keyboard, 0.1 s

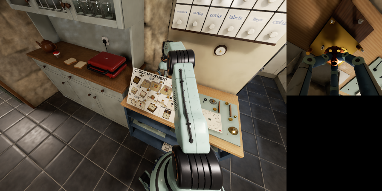R 171 588 745, 1 100 2, 93 0 -37, 12, tips 0 -14 146, 11 8 146, -13 7 146. Base. Camera 1529, 0 75 66, 100 0 0

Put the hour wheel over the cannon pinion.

> f3 x12
